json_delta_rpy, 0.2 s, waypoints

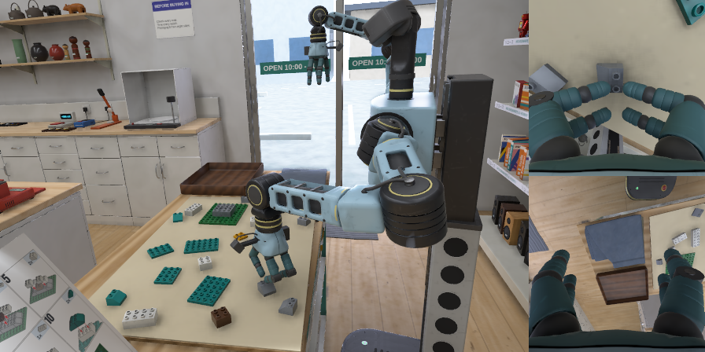R 359 -309 426, 0 0 -100, 0 100 0, 112, tips 19 -66 131, 19 66 131, -19 66 131, -19 -66 131. L 288 405 30, 0 0 -100, 78 -63 0, 12, tips 19 14 109, 19 -14 109, -19 -14 109, -19 14 110. Base. Camera 0 1060 518, 39 -87 -31, -92 -39 -6

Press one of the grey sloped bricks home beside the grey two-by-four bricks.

{"right": {"position": {"x": -0.3, "y": -0.2, "z": 0.1}, "rotation": {"roll": 0.1, "pitch": 0.0, "yaw": 0.0}}, "left": {"position": {"x": -0.1, "y": 0.3, "z": -6.4}, "rotation": {"roll": 0.0, "pitch": -0.1, "yaw": 0.0}, "thumb": {"thumb_x": 0.0, "thumb_y": -0.1, "thumb_z": -0.1}, "index": {"index_x": 0.0, "index_y": -0.8, "index_z": 0.3}, "middle": {"middle_x": 0.0, "middle_y": -0.4, "middle_z": 0.3}, "ring": {"ring_x": 0.0, "ring_y": 0.6, "ring_z": 0.2}}, "base": {"forward": -0.1, "left": 0.1, "turn_left": 0.0}}
